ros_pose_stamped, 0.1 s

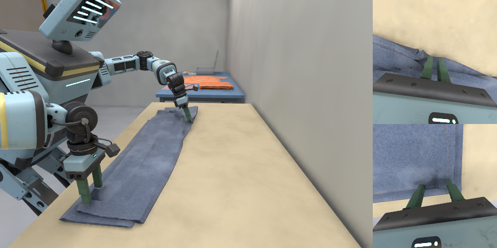R 387 -372 42, 1 0 -100, 2 -100 0, 55. L 602 256 50, 34 0 -94, 1 -100 0, 13. Base. Camera 683 -827 405, -8 94 -34, 100 9 -1
right_pose: {position: {x: 0.3867, y: -0.3716, z: 0.0424}, orientation: {x: 1.000, y: 0.009, z: 0.003, w: 0.001}}
right_gripper: {position: 0.0549}
left_pose: {position: {x: 0.6017, y: 0.2559, z: 0.0496}, orientation: {x: -0.985, y: -0.007, z: -0.171, w: 0.000}}
left_gripper: {position: 0.0131}
base: {forward: 0.0000, left: 0.0000, turn_left: 0.000}

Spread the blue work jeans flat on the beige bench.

right_pose: {position: {x: 0.3859, y: -0.3678, z: 0.0344}, orientation: {x: 1.000, y: 0.009, z: 0.002, w: -0.001}}
left_pose: {position: {x: 0.5980, y: 0.2582, z: 0.0375}, orientation: {x: -0.985, y: -0.007, z: -0.175, w: 0.001}}
left_gripper: {position: 0.0081}
base: {forward: -0.0001, left: 0.0000, turn_left: 0.000}
